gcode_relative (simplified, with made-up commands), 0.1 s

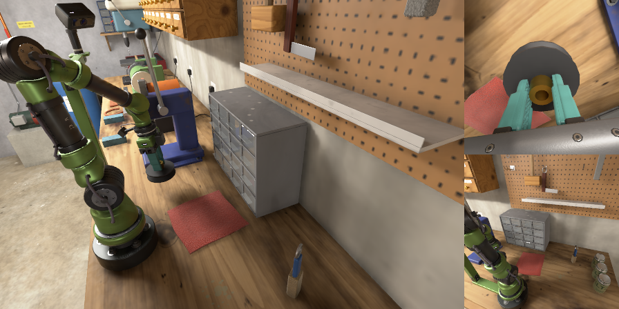R 142 196 124, 9 -4 -100, 39 92 0, 29. Camera 120 -578 595, 31 80 -52, 92 -39 -5

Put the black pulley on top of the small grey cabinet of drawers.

G91 G1 X12.4 Y0.8 Z20.8 A0.0 B0.0 C0.0 S0.5
